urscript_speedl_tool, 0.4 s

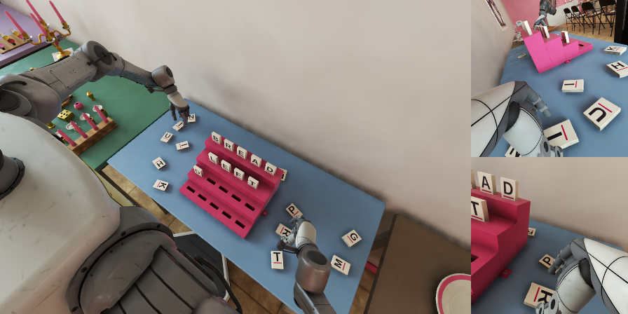R 180 794 205, -30 92 24, 58 -3 81, 35, tips 13 15 134, 16 86 135, 7 47 80, -11 43 71. L -305 815 764, -14 97 -20, -81 0 58, 36, tips 13 -15 134, 16 -87 136, 6 -47 80, -11 -43 71. Base. Camera 852, -1 83 55, 100 2 0

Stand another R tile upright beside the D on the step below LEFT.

speedl(in_tool([-0.023, 0.001, 0.030, 0.02, -0.01, 0.06]), a=5) # right
rq_move(168) # right
set_thumb([0.000, 0.000, 0.000]) # right
set_index([0.000, 0.000, 0.000]) # right
set_middle([0.000, 0.000, 0.000]) # right
set_ring([0.000, 0.000, 0.000]) # right
speedl(in_tool([0.000, 0.000, 0.000, 0.00, 0.00, 0.00]), a=5) # left
rq_move(168) # left
set_thumb([0.000, 0.000, 0.000]) # left
set_index([0.000, 0.000, 0.000]) # left
set_middle([0.000, 0.000, 0.000]) # left
set_ring([0.000, 0.000, 0.000]) # left
set_base([0.000, 0.000, 0.000])
